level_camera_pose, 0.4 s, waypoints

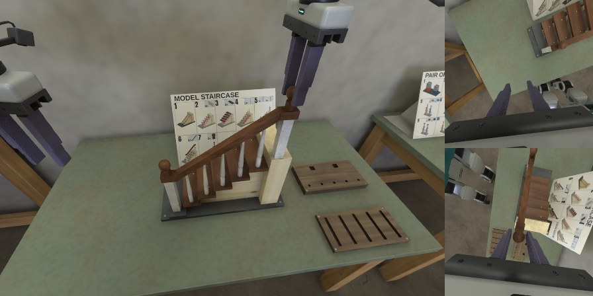R 154 211 396, 0 100 0, -18 0 98, 40. L -343 282 274, 0 100 0, 100 0 -10, 45. Base. Head 6 43. Camera 1359, 0 68 73, 100 0 0
R539553349500600500482500598040 L414571319500600500600500490045 B500500500 E500500

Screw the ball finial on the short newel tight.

R539552349500600500413500550040 B501500500 E500501
